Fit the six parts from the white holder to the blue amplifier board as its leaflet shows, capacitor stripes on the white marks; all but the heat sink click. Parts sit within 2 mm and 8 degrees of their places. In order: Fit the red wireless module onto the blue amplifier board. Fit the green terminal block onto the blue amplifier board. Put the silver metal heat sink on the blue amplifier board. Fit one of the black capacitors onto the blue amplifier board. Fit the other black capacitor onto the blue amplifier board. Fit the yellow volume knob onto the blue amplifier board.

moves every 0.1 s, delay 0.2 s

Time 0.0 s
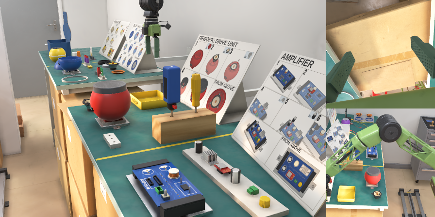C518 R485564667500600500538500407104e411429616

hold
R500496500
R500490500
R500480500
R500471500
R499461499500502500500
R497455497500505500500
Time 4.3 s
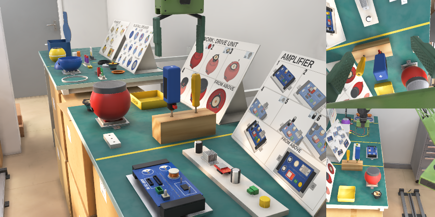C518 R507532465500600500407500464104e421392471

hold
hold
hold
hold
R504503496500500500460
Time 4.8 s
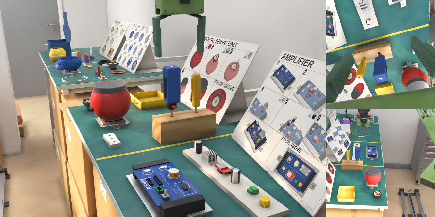C518 R507532465500600500407500464104e421392471

R508506491500500500460
R514512484500500500460
R519518480500500500460
R523525476500500500460
R523530475500500500472
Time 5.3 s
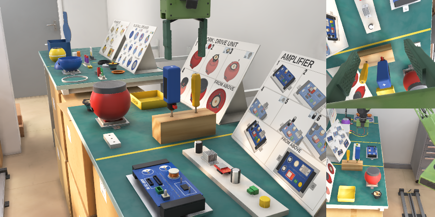C518 R513537459500600500407500464065e427397467

R522534476
R521537477
R520539479
R518540482
R515542484
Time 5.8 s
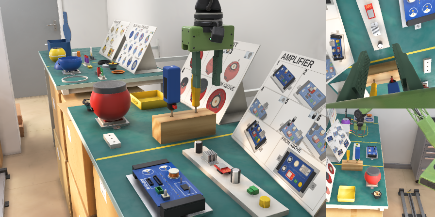C518 R524556446500600500407500464037e442413459

R513544485
R511546488
R509545491
R506542494
R504538495
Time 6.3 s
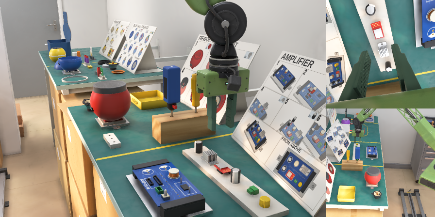C518 R531580439500600500407500464037e455430453

R502531497500499500500
R501524499
R500516500
R500510500
R500506500
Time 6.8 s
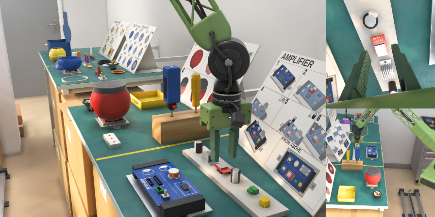C518 R532595437499600500407500463037e461441451

R500503500
hold
hold
R500504500
R500508501
R500510501
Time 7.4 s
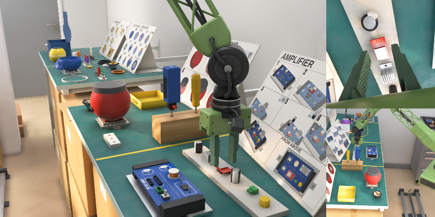C518 R532597437500600500407500463037e462443450

R500508500
R500506499
R501505500
hold
R500501500
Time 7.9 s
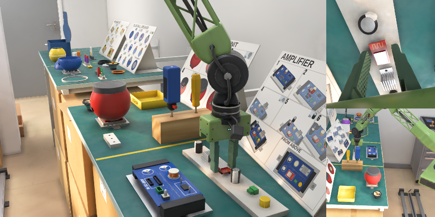C518 R532601437500600500407500463037e464446450

R500500500500499500479
R500500500
hold
hold
hold
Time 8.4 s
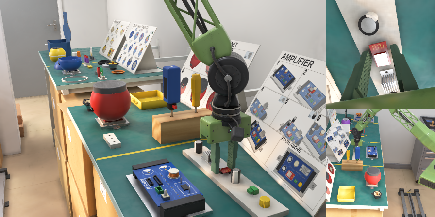C518 R532602438500600500407500462026e464446450

hold
R500499500
R499494500
R498488499
R491481495
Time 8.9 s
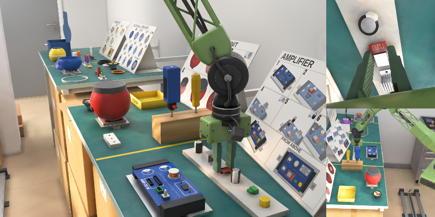C518 R532601437500600500407500462025e464445450

R482479491
R471481486
R465484483
R461489481
R459492480
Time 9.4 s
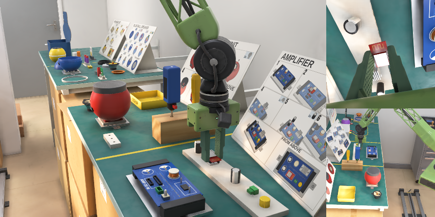C518 R520591432500600500407500462025e455433447

R459496480
R460498480
R463501482
R467503484
R474506487
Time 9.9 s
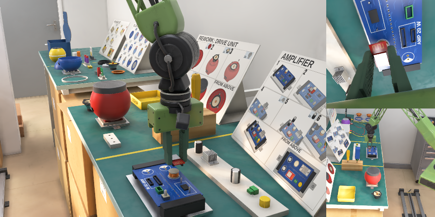C518 R499589422500600500407500462025e446424438

R482508491
R491509495
R497508499
R500505500
R500503500
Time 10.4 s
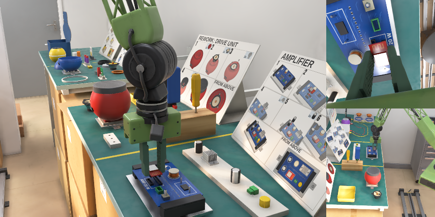C518 R490593418500600500407500462025e445424433

hold
hold
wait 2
R501502500
R501504500
R501505500
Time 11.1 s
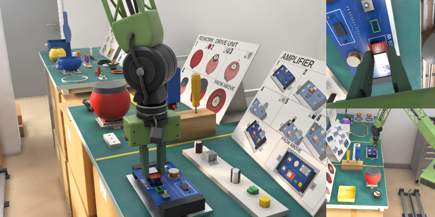C518 R490594418500600500407500462025e446425433

R500505500
R500504500
R500504500
R500504500
R500504500
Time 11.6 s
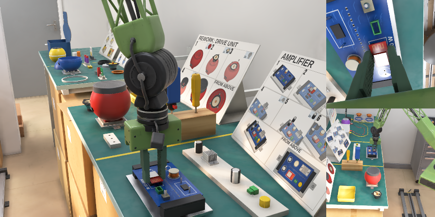C518 R490597418500600500407500462025e447427433

R500505500
R500507500
R500508500
R500509500
R500509500
hold
R500505500
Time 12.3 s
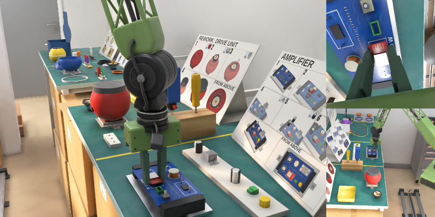C518 R490597418500600500407500462025e448428433

R500502500
R500499500
R500497500
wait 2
R500497500499500500510
R500497500499500500509
hold
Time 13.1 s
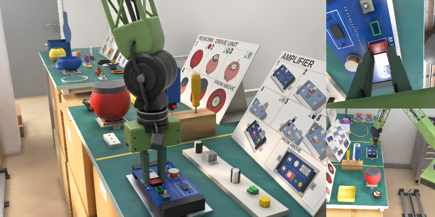C518 R490597418500600500407500462025e447427433

hold
R500497500
R501490501
R510486500500503500500
R523487498500509500500
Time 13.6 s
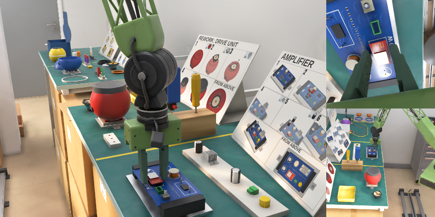C518 R490595418500600499407500462034e446425434

R533491497500517500496
R537494497500526500500
R535496497500531500500
R532498497500532499500
R530499498500532499500
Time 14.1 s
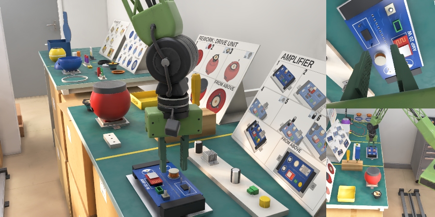C518 R505589417499600500400499492034e449428435

R528500498500532499500
R528501498500532500500
R528501498500532500500
R529503498500532499500
R531504498500532499500
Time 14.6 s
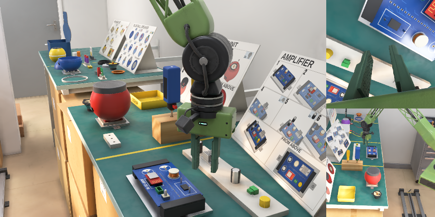C518 R521589415499600500414499551030e454435436

R533504498500530500500
R535507498500527500500
R531510497500520499500
R523513497500512499500
R514513499499505500500
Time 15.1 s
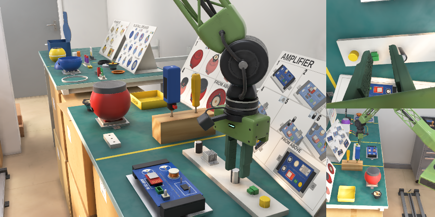C518 R538592413499600500453499588030e461447436

R506512500
R501508500500500499500
R499505499
hold
hold
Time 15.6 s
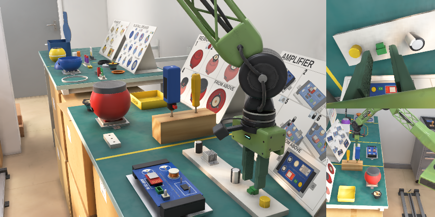C518 R543597413500600500460500592030e464453435

R500500500
hold
hold
R500503501500499500500
R501507501
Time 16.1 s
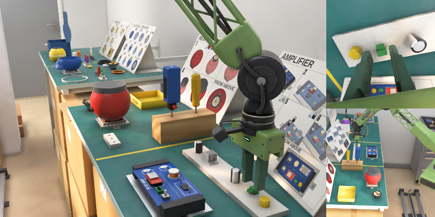C518 R543598413500600500460500592030e464453435

R501510501500499500500
R500509500
R500506500
R500504500
R500503500
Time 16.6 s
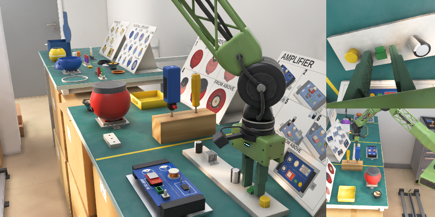C518 R543602413500600500458500591030e466456435

R500502500500500500479
hold
hold
hold
hold
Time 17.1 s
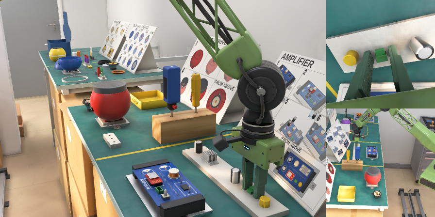C518 R544603413500600500458500591018e466457435

hold
R500499500
R500496500500498500500
R500494500500494500500
R500496500500487500500
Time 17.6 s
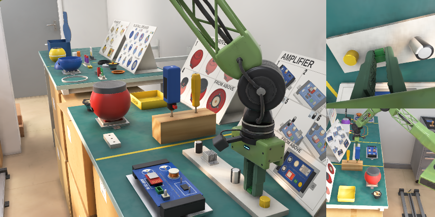C518 R544602413500600500457500590017e466456435

R500498500500480500500
R500499500500474500500
R499499500500470500500
R500500500500468500500
R500500499500468500500
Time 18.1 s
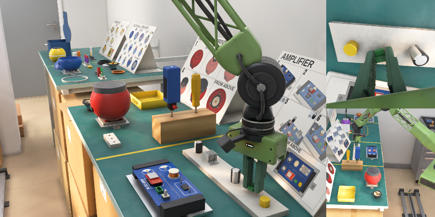C518 R543601413500600500425500567017e465455435

R500499499500471500500
R500499500500475500500
R500500500500479500500
R500501499500484500500
R499504499500491500500
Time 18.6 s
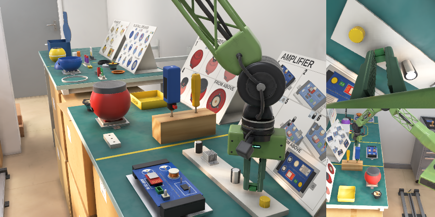C518 R543601413500600500402500521017e465455435

R500506500
R500506500
R500503500
hold
hold
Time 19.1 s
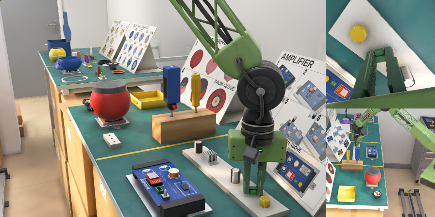C518 R543603413500600500401500513017e466457435

hold
R500501500500499500510
R500501500500499500509
R500500500
hold
R500499500
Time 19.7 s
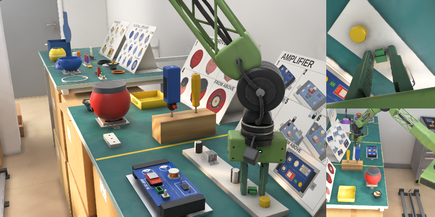C518 R543603413500600500401500513026e466457435

R500494500
R500488500498500501500
R500489499493500501500
R500493499488500501504
R500495499485500501500
R500495498482500502500
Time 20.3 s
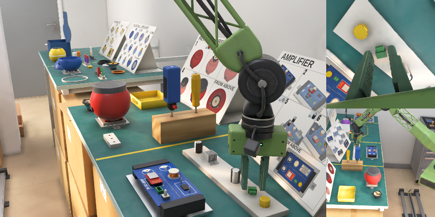C518 R543599412499600493401500513026e465454439

R500496498481500502500
R500497499480500502500
R500496498480500502500
R500496498481500502500
R500496498482501502500
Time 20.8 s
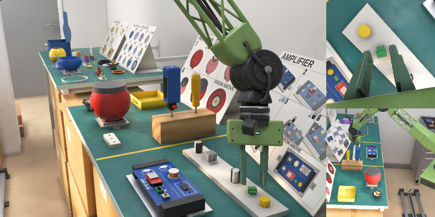C518 R543597411495592461401500513030e469455451

R500495498484500502500
R500496499487500502500
R500497500489500501500
R500499500492500501500
hold
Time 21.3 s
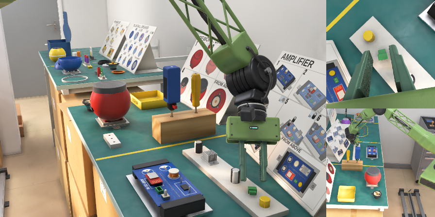C518 R543595411492578438401500513030e472459460

R500501500498500500500
R500502500
hold
hold
hold
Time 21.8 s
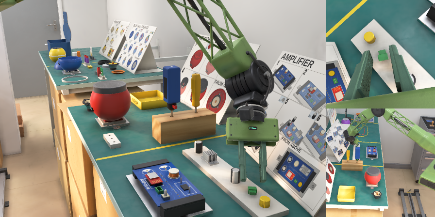C518 R543595411491574433401500513030e473461461

hold
R499504500500501500500
R499508500500502500500
R500510499
R500509499
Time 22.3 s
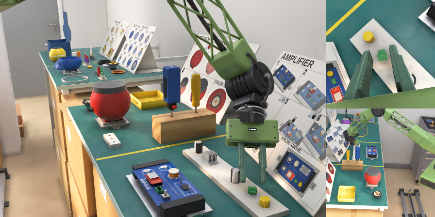C518 R543597411490574433401500514030e474463461

R500506500
R500504501
R500502500
R500501500501500500479
hold
